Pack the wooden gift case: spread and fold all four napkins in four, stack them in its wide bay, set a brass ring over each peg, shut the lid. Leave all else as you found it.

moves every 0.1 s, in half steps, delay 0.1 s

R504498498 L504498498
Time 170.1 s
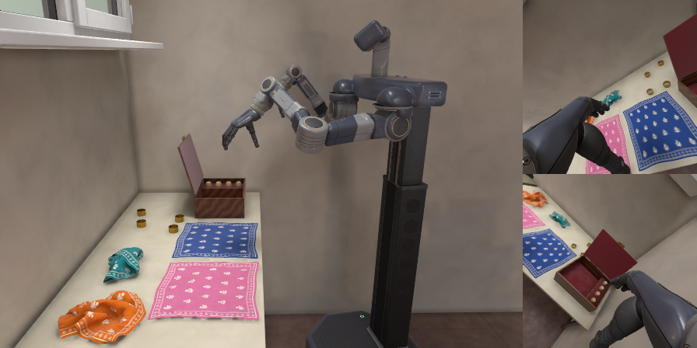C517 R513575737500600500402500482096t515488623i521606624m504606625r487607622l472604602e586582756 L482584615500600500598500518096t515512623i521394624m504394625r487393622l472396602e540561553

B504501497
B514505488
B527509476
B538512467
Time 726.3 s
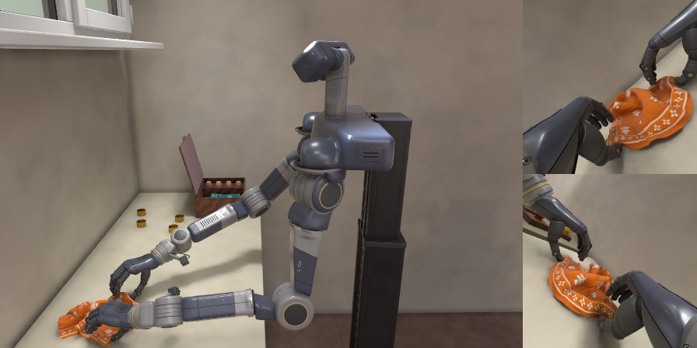C517 R396679518459585468433448448039t516520624i521574625m504574625r488575622l472577609e494631595 L397679476450585516581553475040t515481624i521426625m504426625r488425622l473424610e520651465

R505496497501504497500e495494503 L500498500498498496500
R504498500503504496500t499495501e511514487 L502498499498500496500
R505498502503506496500e520524478 L502498499498500496500
R505498502503506496500 L502498499500498496500
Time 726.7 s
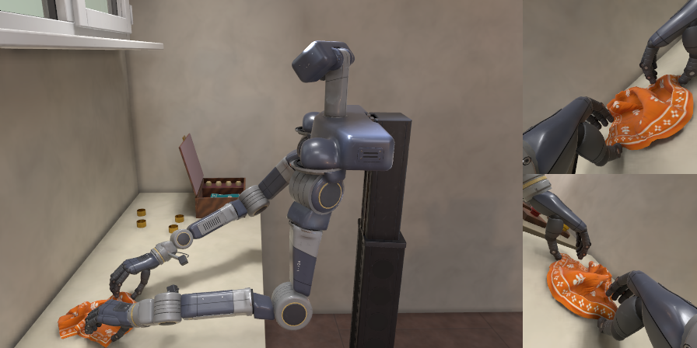C517 R396679518460587471429450450041t515518624i521574625m504574625r488575622l472577609e496632593 L397679476452587515583550475040t515481624i521426625m504426625r488425622l473424610e520651464

R504500503503506496500 L501498502500498496500
R502500504504506495500 L501498502497500495500
R502500504504506495500 L501498502497500495500
R501500502504506498500t499497500 L500498500498498496500
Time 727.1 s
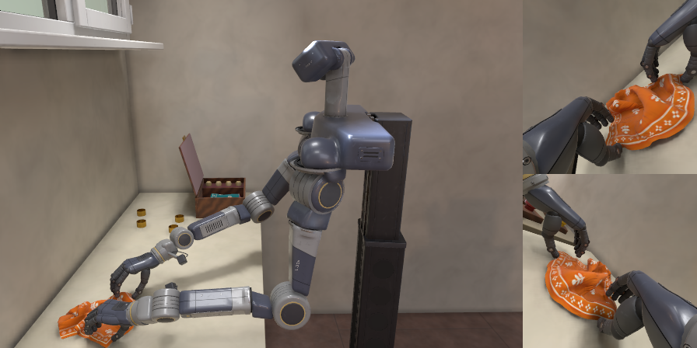C517 R397679519462589475426454452041t515518625i521574625m504574625r488575622l472577609e499636589 L397679476456589513585546475040t515481624i521426625m504426625r488425622l473424610e518650464

R503500501504506498500t499498500 L500500500498498496500
R503500501503504496500 L502500499500500496500
R501500502503504496500 L503500501500500496500
R499500503503506496500 L501498502497498495500
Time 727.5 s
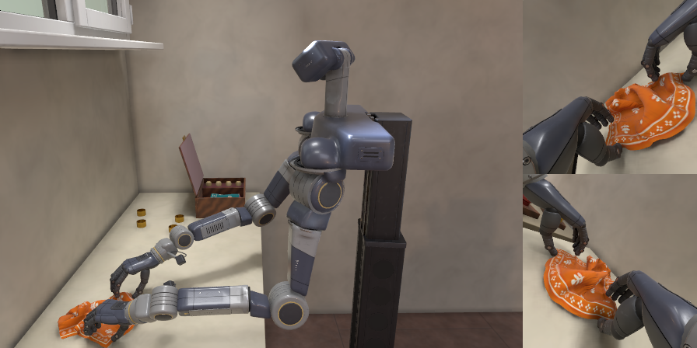C517 R396679519463590478423457453041t515518625i521574625m504574625r488575622l472577609e500637586 L397679476458590513587544475040t515481624i521426625m504426625r488425622l473424610e517650464

R499500503503506496500 L501498502497498495500
R500500504503506496500t500499500 L500498500498500496500
R499500503503504496500 L500500500498500496500
R499500503503504496500 L501500502499498494500
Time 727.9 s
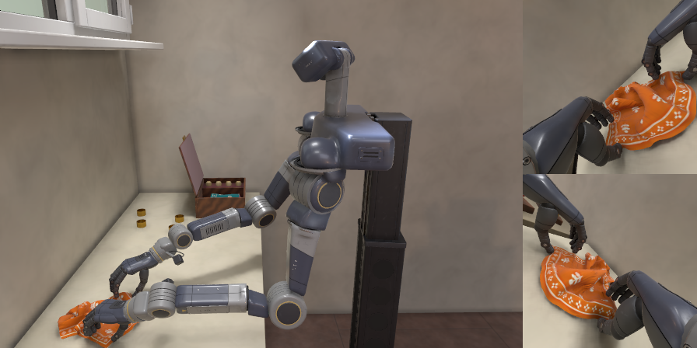C517 R396679520465592481419461456041t515518625i521574625m504574625r488575622l472577609e500637584 L397679476461592511588540475040t515481624i521426625m504426625r488425622l473424610e516650464

R499500503503506496500 L501500502
R499500503503506496500 L498498501498500496500
R499500503503504496500t499500500 L500500500497500495500
R497500504500504496500 L500498500499498494500
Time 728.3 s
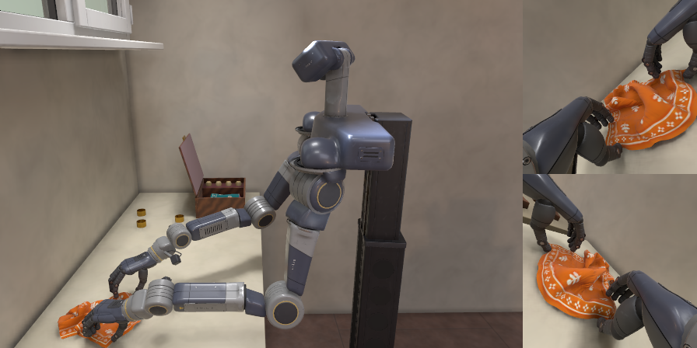C517 R396680520468593485416464458041t516518625i521574625m504574625r488575622l472577609e500637582 L396680476465593510590536476040t515481624i521426625m504426625r488425622l473424610e514649463

R496500502500504496500t498500500 L500498500500498496500
R498500501503504496500 L499498503498500496500
R499500503503504496500 L501500502498500496500
R499500503503504496500 L500500500498500496500
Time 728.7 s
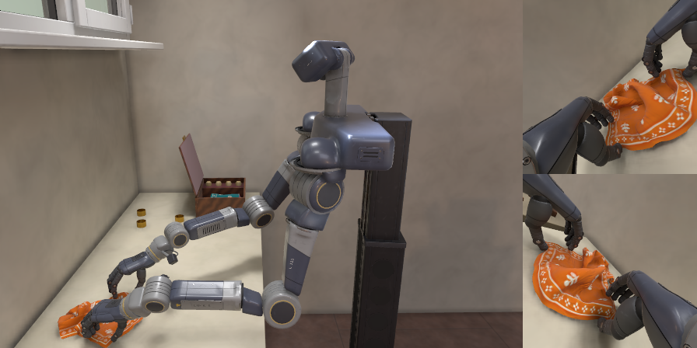C517 R395680521471595487414468461040t515519624i521574625m504574625r488575622l472577609e498636580 L396680476468594508591533476040t515481624i521426625m504426625r488425622l473424610e513649463

R501498502501504497500
R501498502 L501498502499500498500
hold
hold
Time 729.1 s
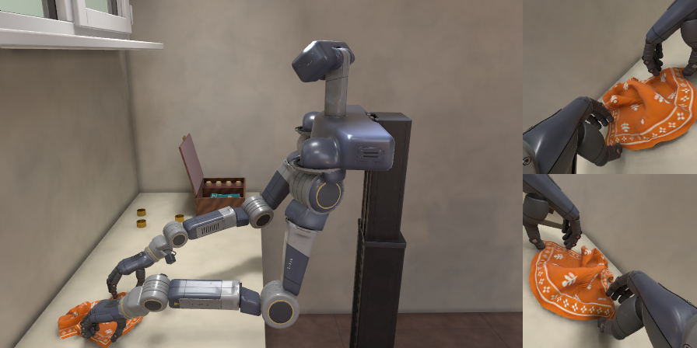C517 R394680521472595488413469462040t514519624i521574625m504574625r488575622l472577609e498636580 L396680476470595508592531476040t515481624i521426625m504426625r488425622l473424610e512648463

Rt500500499
hold
hold
Rt501500500
Rt501500501
R501498502
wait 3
Lt500497500i500501500m500501500r500506500l500505500
L503498501499500498500t501484497i500508499m500505499
R503498501502500499500 Lt500496500i500502500m500501500
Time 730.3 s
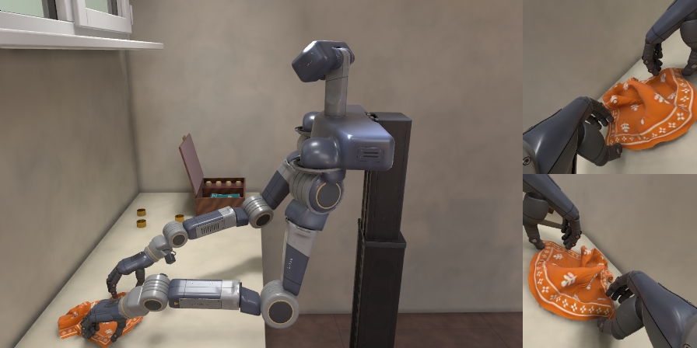C517 R394680521472595488413469462040t515519625i521574625m504574625r488575622l472577609e498636580 L396680476470595508592531476035t515477624i521428625m504427625r488429622l473427610e512648463

L501498502501502497500t501483496i500509498m500506498r500503500l500503499
L501498502500504496500t499506502i500499501m500501501r500498500l500498500
R501498502499500498500
R501498502501500497500 L503500501498502496500t499510502i500496501l500497500
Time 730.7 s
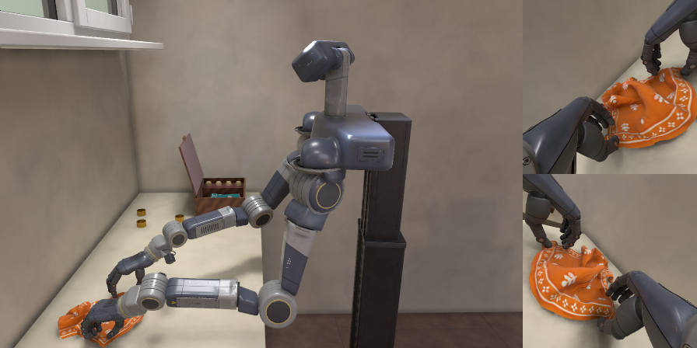C517 R394680521473595488413470462040t515519625i521574625m504574625r488575622l472577609e497635580 L396680476473596508592528474028t515473624i521431625m504430625r488429622l473427610e511648462

L503500501498502496500m500499500
R503500501501498497500 L501500502498504496500
L501500502498504496500
L501498502498502496500
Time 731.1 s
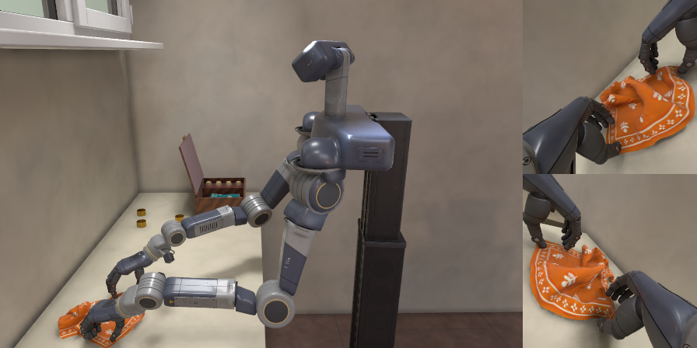C517 R394680521474596489412472461040t515519625i521574625m504574625r488575622l472577609e496634580 L396680476476597507592525472033t515477624i521429625m504429625r488428622l473426609e509647462

R503498501502500499500 L504498503500502496500
R503498501501500497500
R501498502501498497500 L503500501498502496500
R501500502 L501500502498504496500
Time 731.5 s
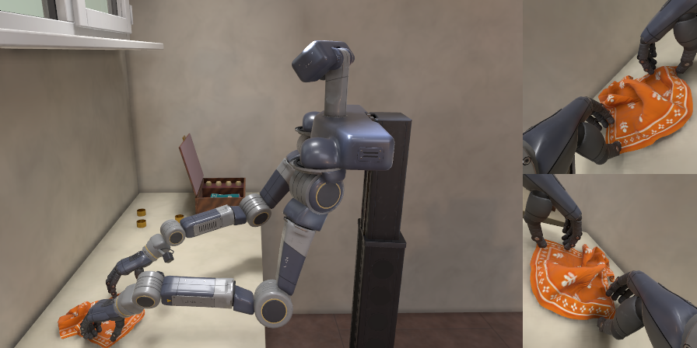C517 R394680521476596489412474460040t515519625i521574625m504574625r488575622l472577609e496634579 L396681476479597507593522470033t515477624i521429625m504429625r488428622l473426609e508647461

R501500502501500497500 L501500502498504496500
R503500501501500497500 L503500501498502496500
R503500501501498497500 L501498502498502496500
R503500501501498497500 L501498502498502496500
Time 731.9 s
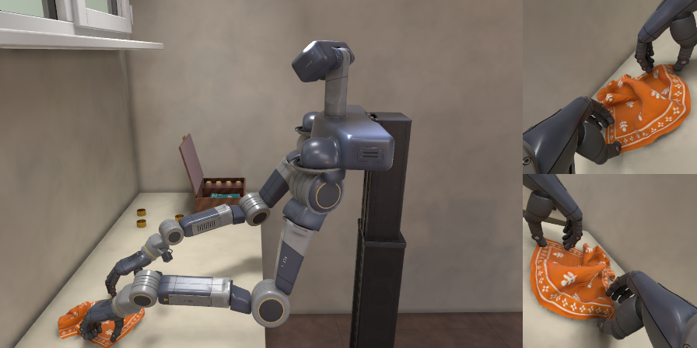C517 R394681521478597490412476459040t515519625i521574625m504574625r488575622l472577609e495633579 L396681476482598506593519468033t515477624i521429625m504429625r488428622l473426609e506646461

L501500502498502496500
R501498502502500499500 L503500501500502496500
R501500502501500497500 L504500503500502496500
R502500499501498497500 L503500501498502496500
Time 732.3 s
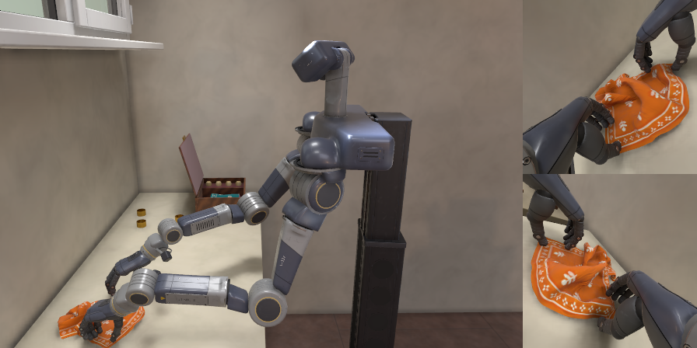C517 R394681521480597491412478459040t515519625i521574625m504574625r488575622l472577609e494632579 L396681476485599506593516466033t515477624i521429625m504429625r488428622l473426609e505645460

R503500501503498496500 L501500502498502496500
R503500501 L501500502498502496500
R503500501501500497500 L501500502498502496500
R503500501501498497500t499499500 L501500502498502496500
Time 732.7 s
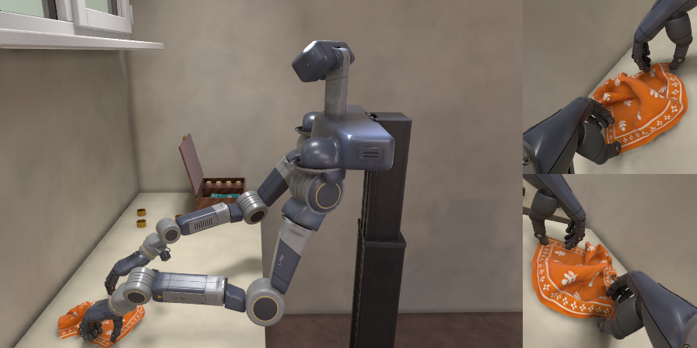C517 R394681521482598492412480458040t515520624i521574625m504574625r488575622l472577609e493631578 L396681476488599505593513465033t515477624i521429625m504429625r488428622l473426609e503644460

R500500500501498497500 L503502501498502496500
R500500500501500497500 L503502501498502496500
R503500501503500496500t500498500 L501502502497500495500
R503502501503498496500 L501502502497500495500t501501501
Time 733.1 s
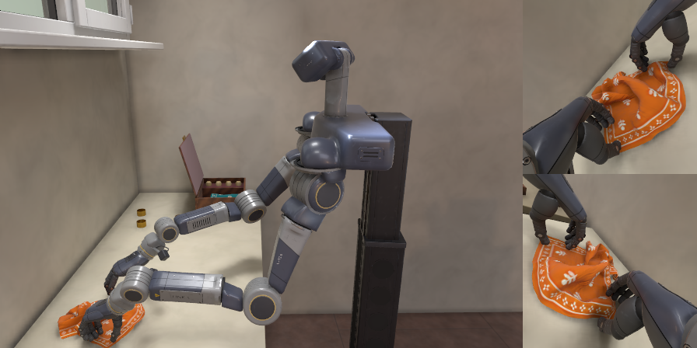C517 R394681521485599493411483457040t515519624i521574625m504574625r488575622l472577609e491630578 L396682476491600503593509464032t515476624i521429625m504429625r488428622l473426609e501643459

R501502502501498497500 L503502501498502496500
R501502502501498497500 L503504501500502496500t501502501
R503502501503498496500
R503502501 L501504502498500496500
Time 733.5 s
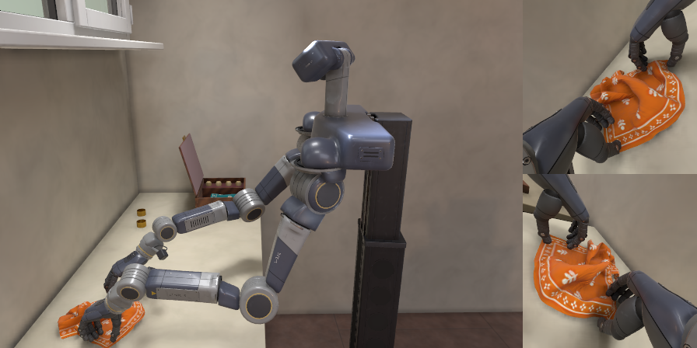C517 R394681521488599494412486455040t515519624i521574625m504574625r488575622l472577609e490628577 L396682476495600503593506463032t515476625i521429625m504429625r488428622l473426609e499642459

R501504502503500496500 L504506503497502495500
L504506503t500503500
R503504501501498497500 L504506503498500496500
R503504501501498497500 Lt500504500
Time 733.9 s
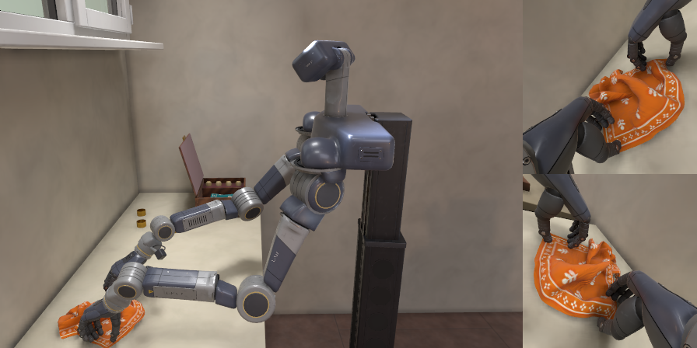C517 R394682521490599495412489454040t515519624i521574625m504574625r488575622l472577609e489627576 L396682476497600501592503462031t515476624i521429625m504429625r488428622l473426609e498641459

L503506501
hold
Rt499498500 Lt501505501
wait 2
Rt500504500i500495500m500495500r500495500l500496500 Lt500498500i500504500m500505500r500506500l500505500
Lt500497500
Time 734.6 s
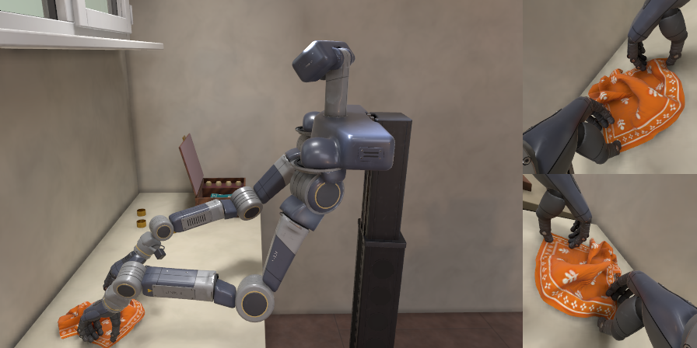C517 R394682521491599495412490454039t515519624i521574625m504574625r488574622l472576609e488626576 L396682476498600501593502462031t515476624i521430625m504430625r488429622l473427609e497641459

Ri500495500m500495500r500495500l500496500 Lt500496500i500504500m500505500r500506500l500505500
Rt500504500i500495500m500495500r500495500l500495500 Li500504500m500505500r500506500l500505500
Rt500504500i500495500m500495500r500495500l500495500 Lt500496500i500504500m500505500r500506500l500505500
Ri500495500m500495500r500495500l500495500 Lt500496500i500504500m500505500r500506500l500505500
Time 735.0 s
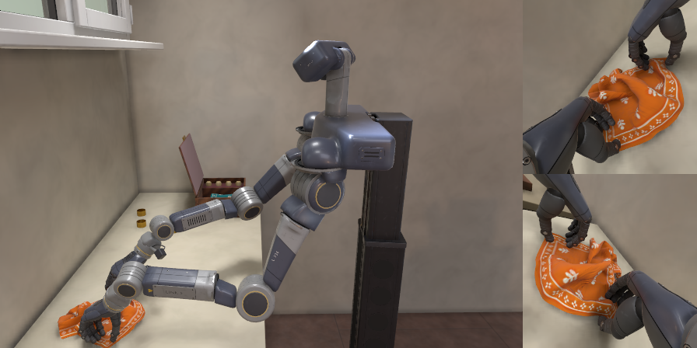C517 R394682521491599495412490454030t515522624i521567625m504567625r488567622l472570609e488626576 L397682476498600501593502462023t515474624i521435625m504437626r487438622l473434609e497641459

Rt500505500i500495500m500495500r500495500l500495500 Lt500495500i500505500m500506500r500506500l500505500
Rt500505500i500495500m500495500r500495500l500495500 Lt500495500i500505500m500506500r500506500l500505500
Rt500505500i500495500m500495500r500495500l500494500 L501506502t500494500i500505500m500506500r500506500l500505500
Rt500506500i500494500m500495500r500495500l500494500 Lt500493500i500505500m500506500r500506500l500505500
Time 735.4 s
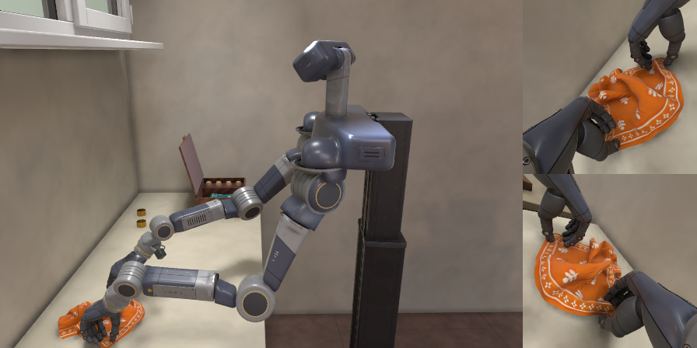C517 R394682521491599495412490454021t515525625i521561626m504561625r488561622l472564609e488626576 L397682476498600501593502462014t515472625i521441625m504443626r487445622l472440609e497641459

Rt500506500i500494500m500495500r500495500l500494500 Lt500493500i500505500m500506500r500506499l500505500
Rt500507500i500494500m500495500r500495500l500494500 Lt501492499i500505500m500506499r500506499l500505500
Rt500507500i500494500m500495500r500495500l500494500 Lt501491499i500505500m500506499l500505500
Rt500507500i500494500m500495500r500495500l500494500 Lt501491499i500505500m500505500l500505500
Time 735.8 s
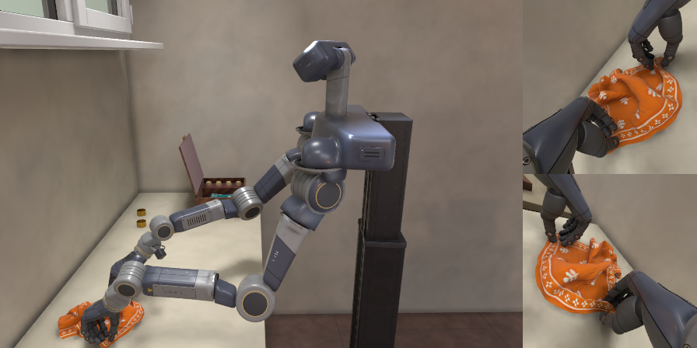C517 R394682521491599495412490454009t515530625i521554626m504555625r488555622l472556610e488626576 L397682476498600500593502462003t515466625i521447626m504450625r487452621l472446609e497641459

Rt500507500i500493499m500495500r500494500l501494500 Li500506499l500505500
Rt500508499i500494498m500494500r500494500l501494500 Lt500495499m500501500
Rt500508499m500494500r500495500 Lt502481493i499510496m500505497
Rt500509499 Lt504466485i498516493m501509495
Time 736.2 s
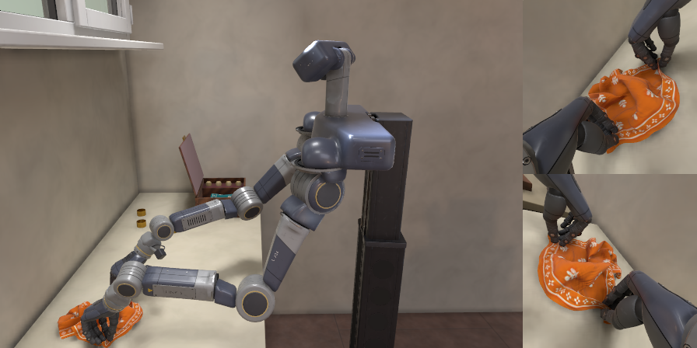C517 R394682521491599495412490454000t515534625i521549625m504549626r487548622l473549610e488626576 L397682476498600501593502462000t515464625i521451625m504453626r487453621l472451609e497641459

Rt500511497i500496499m501497498 Lt506457477i497522489m501512493
Rt502527489i498487494m501493495 Lt506459477
Rt505541479i497479490m502488493
Rt506544476i498476488m501486493 Lt506462478
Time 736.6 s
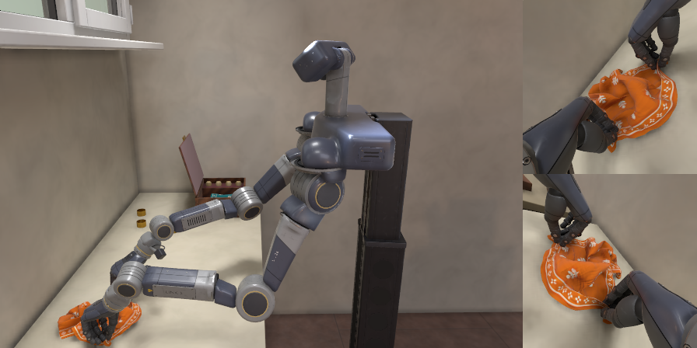C517 R394682521491599495412490454000t514536625i518551625m503549626r487547622l473548610e488626576 L396682476498600501593502462000t514459624i522450625m505453625r487453621l472451609e497641459

hold
hold
Rt506544476
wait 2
Lm500512493
hold
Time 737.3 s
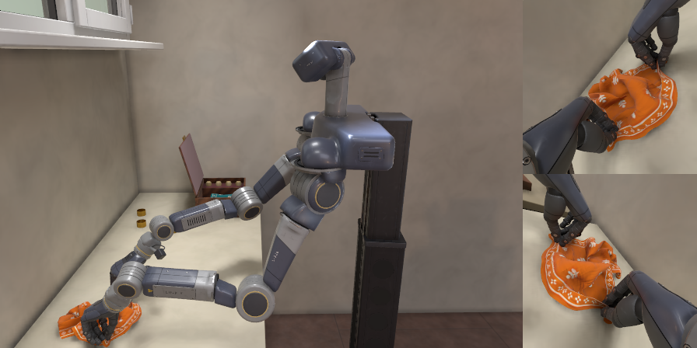C517 R394682521491599495412490454000t515536625i521549625m505550627r487547622l473548610e488626576 L397682476498600501593502462000t514458623i522450626m505453625r487453621l472451609e498641459

hold
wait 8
L500498500500504500500t506469483i497519491m501508495r500498501l499497500
L498490501500508500500t503491495i499501498m500492499r500491501l498488502
L496486505500510500500t502517501i500478502m500480501r498474501l498476501
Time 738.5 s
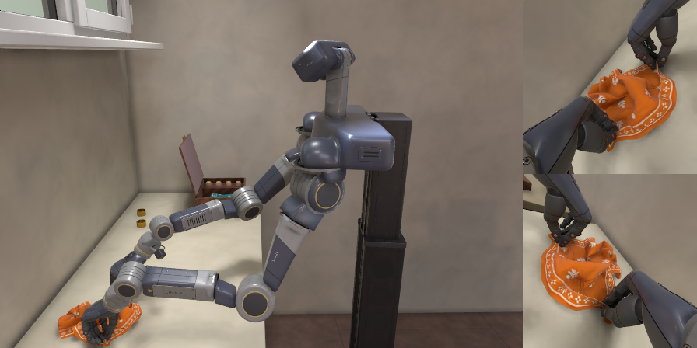C517 R394682521491599495412490454000t515536625i521549625m505550627r487547622l473548610e488626576 L396682476498600501591502459000t514456623i522449626m503450625r487450622l471448610e497641458

L494486506500510500500t501528502i500473500m501473501r499471500l500474500
L493492508500510500500t502534502i499471499m502477500r501479499l502482499
L492494506500510500500t500518501i499487498m501486499r501490499l501491499
L495498507500510500500t500506500l502495499
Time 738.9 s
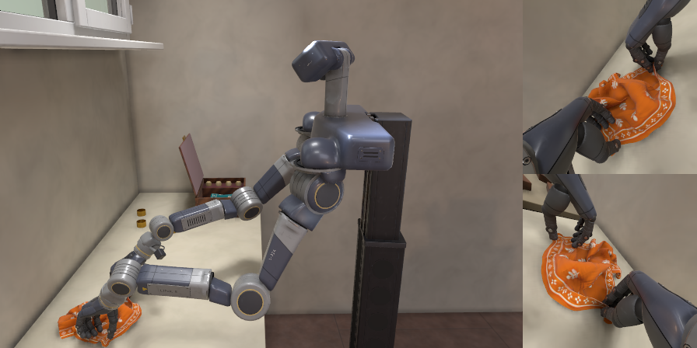C517 R394682521491599495412490454000t515536625i521549625m505550627r487547622l473548610e488626576 L395680478498600501588502453046t515483624i521421626m504424626r487423622l471423610e494639458

L496498505500508500500t500499500i500502500
L497498504
Lt500499500l500499500
Lm500501500
